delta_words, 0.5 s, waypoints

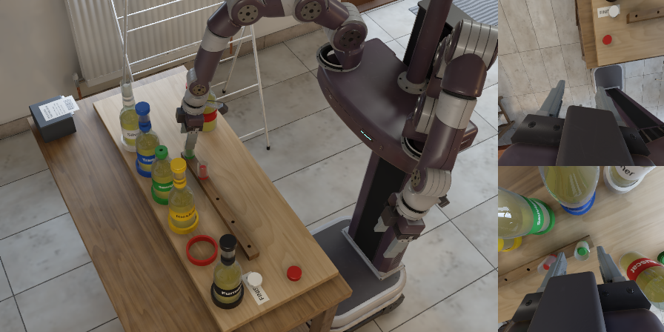R -139 1338 1216, -17 98 -5, -26 1 96, 60. L 359 1142 733, -20 98 -3, -17 -1 98, 60. Base. Camera 1478, 3 77 64, 100 -4 0

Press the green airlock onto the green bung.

R left 1 down 12 tipaway 0 L right 0 tipaway 0 B500500500
